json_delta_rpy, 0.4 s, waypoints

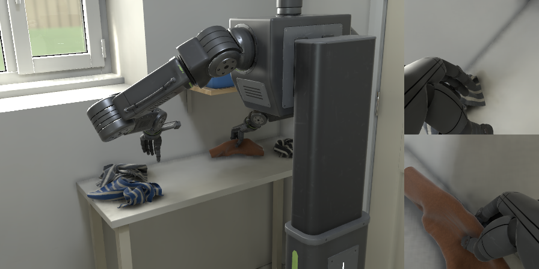R 622 -248 844, 18 3 -98, 98 10 18, 0, tips 13 38 102, 17 49 105, 3 46 104, -11 43 102, -23 45 92. L 510 180 923, 5 -8 -100, -97 25 -7, 49, tips 12 -8 104, 18 -71 105, 3 -70 105, -10 -71 102, -23 -73 92. Base. Camera -798 792 1420, 82 -50 -29, -53 -85 -3

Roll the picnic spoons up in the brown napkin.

{"right": {"position": {"x": 14.4, "y": -1.8, "z": -2.8}, "rotation": {"roll": 0.0, "pitch": -0.1, "yaw": 0.0}, "thumb": {"thumb_x": 2.3, "thumb_y": 13.1, "thumb_z": -6.1}, "index": {"index_x": -0.6, "index_y": -10.8, "index_z": -4.1}, "middle": {"middle_x": 0.5, "middle_y": -3.1, "middle_z": -1.1}, "ring": {"ring_x": 0.0, "ring_y": -0.2, "ring_z": -0.1}, "little": {"little_x": 0.2, "little_y": 0.7, "little_z": 0.0}}, "left": {"position": {"x": -0.1, "y": 0.0, "z": 0.0}, "rotation": {"roll": -0.1, "pitch": 0.0, "yaw": 0.0}, "grip": 0.62, "thumb": {"thumb_x": 0.1, "thumb_y": -0.3, "thumb_z": 0.0}, "index": {"index_x": 0.0, "index_y": 0.5, "index_z": 0.0}, "middle": {"middle_x": 0.1, "middle_y": 0.6, "middle_z": 0.1}, "ring": {"ring_x": 0.1, "ring_y": 0.5, "ring_z": 0.0}, "little": {"little_x": -0.4, "little_y": 0.4, "little_z": 0.0}}}
